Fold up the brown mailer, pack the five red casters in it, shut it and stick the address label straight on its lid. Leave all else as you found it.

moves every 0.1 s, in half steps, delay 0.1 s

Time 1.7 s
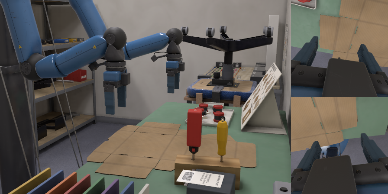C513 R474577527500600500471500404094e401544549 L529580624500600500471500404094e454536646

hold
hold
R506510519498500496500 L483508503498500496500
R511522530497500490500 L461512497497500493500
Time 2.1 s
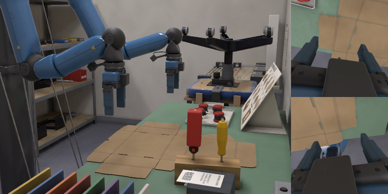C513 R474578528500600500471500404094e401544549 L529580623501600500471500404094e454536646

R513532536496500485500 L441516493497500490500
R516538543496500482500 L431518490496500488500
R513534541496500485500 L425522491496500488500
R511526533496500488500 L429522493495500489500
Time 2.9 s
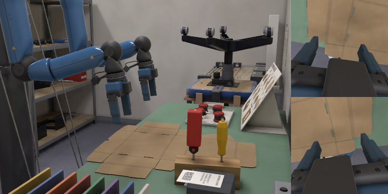C513 R479588540515599495471499404094e392545553 L503588621515599495471499404094e423545654

hold
hold
hold
hold
R498498499
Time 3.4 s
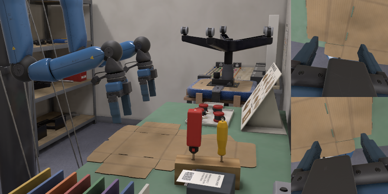C513 R479588540515599495471500404094e392545553 L504588621515599495471499404094e422545654

hold
L498500499
hold
R500500500
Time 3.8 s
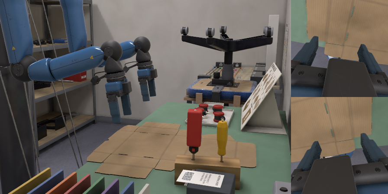C513 R479588539515599495471500404094e392545553 L503588621515599495471499404094e422545654

R492510497500500500460 L495508507500500500460
R480528491500500500460 L488526521501498498460
R466546483501500498460 L478546534501498498460
R454562475500500497500 L473562542
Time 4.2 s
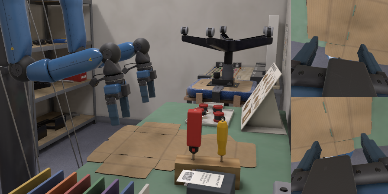C513 R477591539515599495471500404094e390545553 L502591623515599495471500404094e420545655

R448570473498500499460 L468570548500500497460
R446572472498500499460 L467570550500500497460
R448572473500500497460 L467570550501500498460
R448572473500500497462 L470572550501500498460
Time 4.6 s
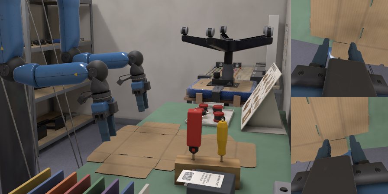C513 R466606533516599495471500404038e379545555 L496606633516599495472500404040e410545659

R457566477 L474566540
R470558486 L481556526
R485544494 L489544512
R496532499 L496532502
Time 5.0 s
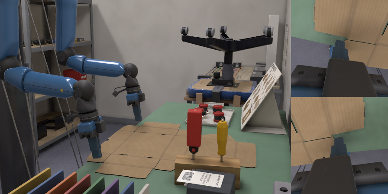C513 R456622528517598495471500404000e374545558 L490622642517599495472500404000e404545660

R501518506 L499518494
R504506512 L498506489
R504502512 L498502486
R503502510 L498502489
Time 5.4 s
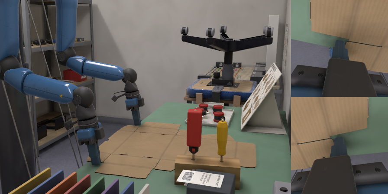C513 R456625530517598495471500404000e374545558 L489625641517598496472501404000e405545660

R503498507 L499498492
R502494504 L499494494
R502484504 L499484494
R501476508 L497476493
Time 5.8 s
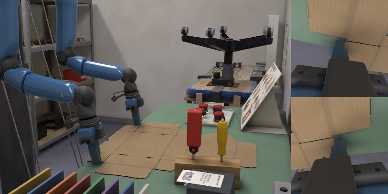C513 R457625530517598494471499404000e374545558 L489625641517598496472501404000e404545660

R502468511 L495468489
R503462517 L494462484
R507458525506500499500 L493458475494500501500
R510458534511498498500 L490458466488500504500
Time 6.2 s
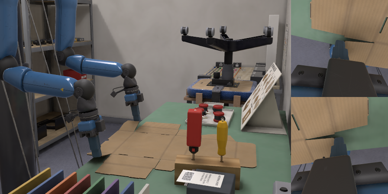C513 R457617532517598494471499404000e372544558 L489617639517598496472502404000e402544661

R514462546516498494500 L486462454484500506500
R517470559519500494500 L483470441481500506500
R520482568521500495500 L480482432479500505500
R523488568521500495500 L484488432481500506500
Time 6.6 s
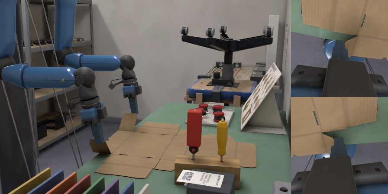C513 R459609540519598503472508404000e371544558 L486609631515598488472492404000e402544662

R521494567521500495500 L484494432481500506500
R518504564519500494500 L483504434479500505500
R516516560513500495500 L481516440485500504500
R515528555507500497500 L482528446
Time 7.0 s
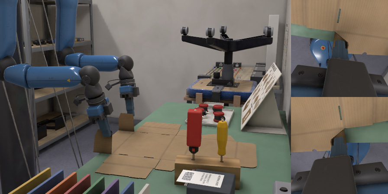C513 R464608555523596516472523407000e371545556 L482608616511596474472478406000e403544663

R513532544 L487534456497500500500
R510534531 L492534467
R507530522 L493528478
R504520512 L496520488
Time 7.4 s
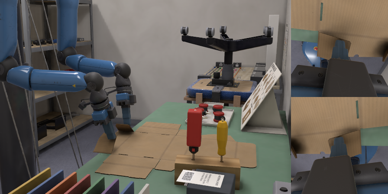C513 R467615565524595519473525407000e374545554 L479615606510595471473475407000e406545663

R501510506 L499512494
hold
hold
R500500500 L500500500
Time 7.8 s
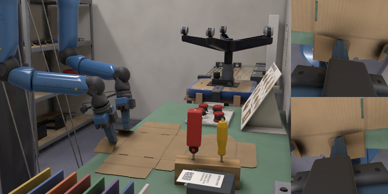C513 R467618566524595519473526407000e375545554 L479618604510595471473474407000e407545663

hold
hold
hold
L498500499
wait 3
R496478482 L506478516
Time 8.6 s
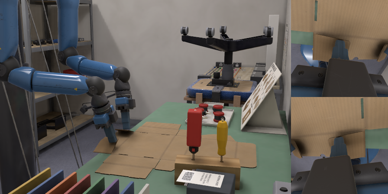C513 R467618566524595519473526407000e375545554 L478618604510595471473475407000e407545663

R489458460 L512456538
R480452434493500503500 L520452566507500497500
R477460412485500504500 L527460586515500496500
R492482401479502505500 L545482588520500492500
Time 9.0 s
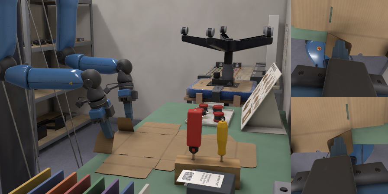C513 R464610555523596516473522406000e372545555 L482610615511596474472478407000e404544663

R515504400478502504500 L566504576521500491500
R553516415483500500500 L589518544516498492500
R583520431488500496500 L608520513510498490500
R597520439489500495500 L614520498505500489500
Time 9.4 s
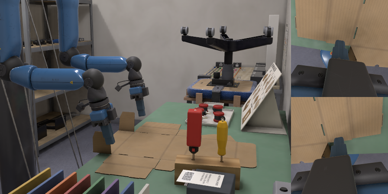C513 R471610536523597503472510405000e378545556 L498611628517597486472491404000e409545659

R597520443490502493500 L614518495503500490500
R595518445491502491500 L613516497504500488500
R595518445491500491500 L610516497504500488500
R595518445490500493500 L610518497503498490500
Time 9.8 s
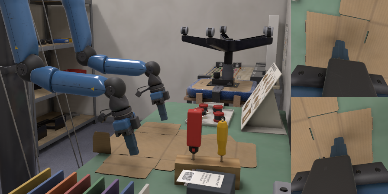C513 R492615523528596497472505404000e398544550 L523615626525596488471496404000e430544654

R593518446490500493500 L608518496503498490500
R582524453493502493500 L594524496503500490500
R563530466495502494500 L571530494503500492500
R533528484 L538528495
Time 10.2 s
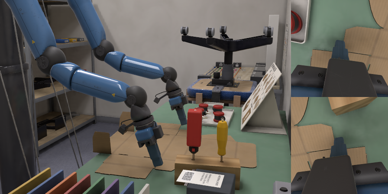C513 R511621512532594491471501404000e419537542 L545621625532594490472499404000e451538649

R510524500 L511522495
R500514510 L496512492
R501502513 L494502488
R502502511 L495502489
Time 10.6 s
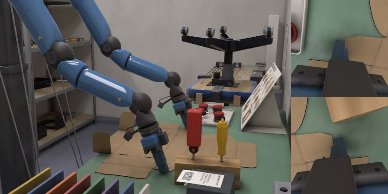C513 R514625512533594490471500404000e427533540 L547624624533594491472500404000e459533647

R504502508 L499500492
R504496505 L499496494
R503490507 L499490494
R501480506 L497480493
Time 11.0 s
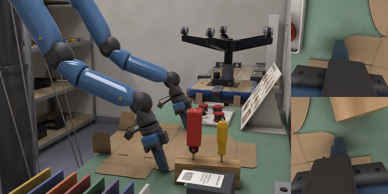C513 R514624512532594489471499404000e427534541 L547624623533594491472501404000e458534646

R501472508 L497472490
R502464514 L495464487
R505458521 L492458480
R508458530508500499500 L490458469492500501500
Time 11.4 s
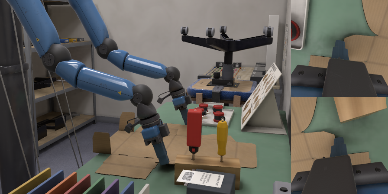C513 R515616514533594489471499404000e423536543 L547616621533594492472501404000e454536647

R513460541515498496500 L489460460486500502500
R516466553516498494500 L485466448482500504500
R518476564518500496500 L482476436481502506500
R520490568521500495500 L483490431481502506500
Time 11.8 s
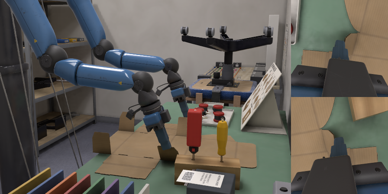C513 R517608525535594499471510405000e421537545 L543608611531593481472490405000e451537646

R522492565519500494500 L484492432481500506500
R519500563519500494500 L481500433481500506500
R516510563518500496500 L481510437482500504500
R516522558511500495500 L482522443489500502500
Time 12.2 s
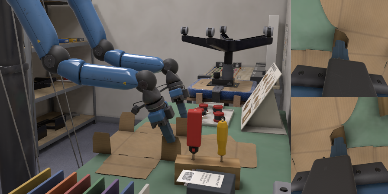C513 R522608539539591512472524407000e423536547 L539608597527591469473476407000e451537643

R514530549504500498500 L486530451
R509534539 L489534463
R508532527 L492532473
R504526518 L494526484
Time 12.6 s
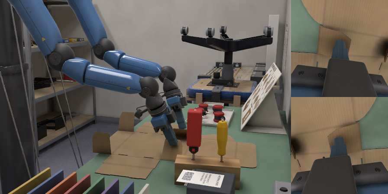C513 R524614547540591513472526407000e426535549 L537614589527591467473475407000e452536640

R501516508 L497516490
R499506504 L498508496
R499502502
hold
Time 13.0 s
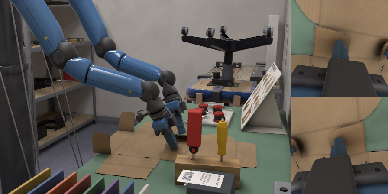C513 R525618549540591513472526408000e428534549 L536618587527591467473475407000e454534638

hold
R496480482 L504478518
R489458460 L509456539
R480452434493498503500 L515452565508500499500
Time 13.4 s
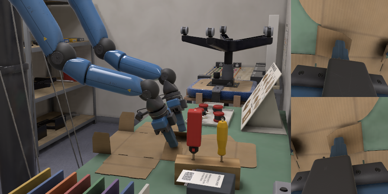C513 R524615546540591513472526407000e427534549 L537614589527591467473475407000e453535639

R473458414485498504500 L520458586514500498500
R462480405481498509500 L517482600520500499500
R450506405481498513500 L507506608523502502500
R433520418486494520500 L484522606523506509500
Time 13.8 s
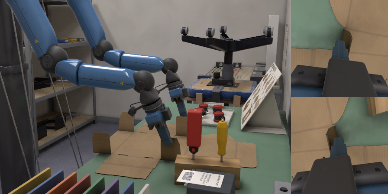C513 R517608527535594504473515405000e421537545 L541608609527594478472486405000e451537645

R415526433493492524500 L461528603520508517500
R405530440496492527500 L449528599517510522500
R403530443498490528500 L446528597517510522500
R403528446498490528500 L448530598517508522500
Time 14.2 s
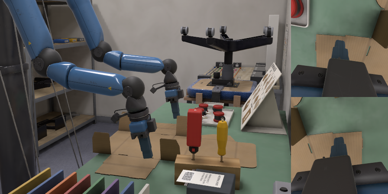C513 R495615511515599501478505403000e415539541 L531615634512599491466496406000e447539652

R406530446499492526500 L449530596514508522500
R422534454498492523500 L458534580513508519500
R441536466499494519500 L467538557511506515500
R468534482 L481534531507504507500
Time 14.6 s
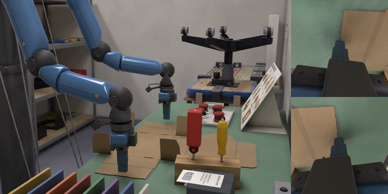C513 R479621502500600501483501401000e412539539 L523621650499600500462499408000e447540655

R491526499 L493526507
R501514508 L497514493
R504504512 L496504488
R504502512 L496502488
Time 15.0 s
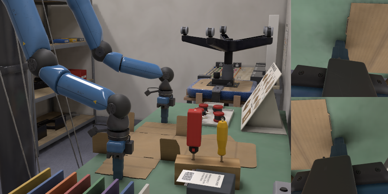C513 R477626502497600501483500401000e413539538 L521626651498600502461501408000e448539655

R501502508498500499500 L499502492498500499500
R502498504498498486500 L499498494494500488500
R502492504496498470500 L499492494487500474500
R501480506497500463500 L497480493484500467500
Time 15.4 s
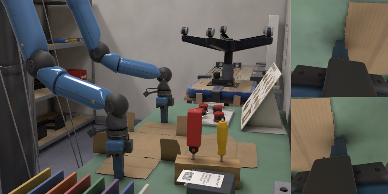C513 R478625503508600498484499401000e406542541 L521625651507600498461501408000e441542656

R500470507497500463500 L496470492485500465500
R502466511495500462500 L497466490485502465500
R505466511495502465500 L498466489483500468500
R505468513498512479500 L498468486489488480500
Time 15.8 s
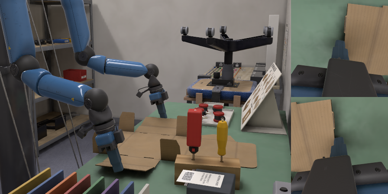C513 R478618504534594493482499402000e392545549 L521618650532594487462501408000e424545657

R504470515500524493500 L496470485496476492500
R502468514501530498500 L494468484498470499500
R501466516504528498500 L493466485497470500500
R504458525515518496500 L492456477485482504500
